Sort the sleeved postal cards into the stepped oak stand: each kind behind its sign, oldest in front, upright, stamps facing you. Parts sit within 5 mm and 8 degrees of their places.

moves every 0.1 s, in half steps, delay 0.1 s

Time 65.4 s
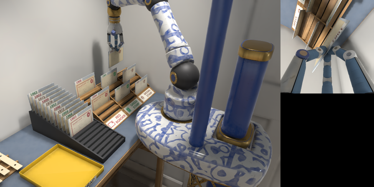C528 R471608575502600503412501548000t500490646i506504646m494504645e521535510

R521562546
R512550524
R504528508503500499500
hold
hold
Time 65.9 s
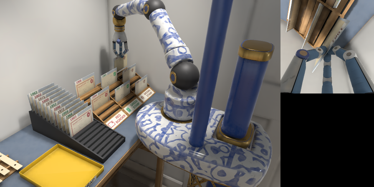C528 R476622586503600504412501548000t500490646i506504646m494504645e520544518

hold
R500500500
hold
R500504500
R498508499
R498512499
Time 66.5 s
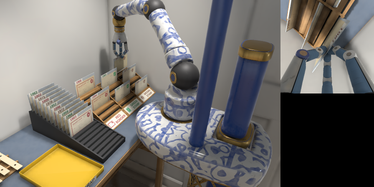C528 R476623586503600504412500548000t500490646i506504646m494504645e520544518

R498516499
R499514497500498500500
R497510497
R499508497498500499500
R502512501497500501500
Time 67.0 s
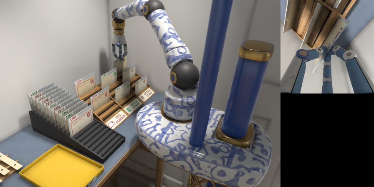C528 R475626586503600504412501547000t500490646i506504646m494504645e519545518

R502512507496500509500
R503512510498500516500
R503512510503500516500
R498510506504500512500
R497504501504500508500
